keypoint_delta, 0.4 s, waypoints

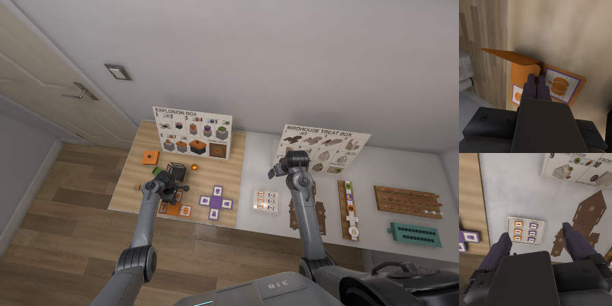R 247 788 198, 0 100 0, 98 0 20, 94. L -310 954 80, -6 91 -42, 13 42 90, 6. Base. Camera 989, 0 93 36, 100 0 0

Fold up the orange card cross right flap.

R500500499500499501500499501 L501502496498500499500504507 B500500500
